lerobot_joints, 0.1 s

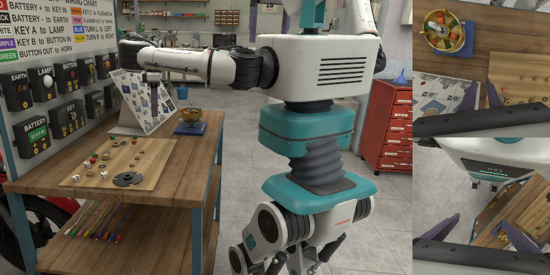R joints 150 15 -100 88 -33 99 -107, 305 -22 1222, 0 0 -100, 0 100 0, 128. L joints 99 57 -97 87 94 -92 -78, 502 368 928, -1 3 -100, -95 30 2, 26. Torso joints 332. Base. Camera -633 664 1264, 85 -40 -36, -42 -91 1
{"right_j1.pos": 149.6, "right_j2.pos": 14.6, "right_j3.pos": -100.2, "right_j4.pos": 88.1, "right_j5.pos": -32.8, "right_j6.pos": 98.5, "right_j7.pos": -107.2, "right_grip.pos": 100, "left_j1.pos": 98.8, "left_j2.pos": 56.9, "left_j3.pos": -97.3, "left_j4.pos": 86.6, "left_j5.pos": 93.5, "left_j6.pos": -91.9, "left_j7.pos": -78.1, "left_grip.pos": 20, "t1.pos": 332.3, "forward.pos": 0.0, "left.pos": 0.0, "turn_left.pos": 0.0}

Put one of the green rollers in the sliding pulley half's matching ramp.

{"right_j1.pos": 149.7, "right_j2.pos": 14.5, "right_j3.pos": -100.2, "right_j4.pos": 88.1, "right_j5.pos": -32.8, "right_j6.pos": 98.6, "right_j7.pos": -107.2, "right_grip.pos": 100, "left_j1.pos": 96.6, "left_j2.pos": 62.0, "left_j3.pos": -96.9, "left_j4.pos": 85.4, "left_j5.pos": 92.4, "left_j6.pos": -89.7, "left_j7.pos": -86.3, "left_grip.pos": 20, "t1.pos": 332.6, "forward.pos": 0.0, "left.pos": 0.0, "turn_left.pos": 0.0}
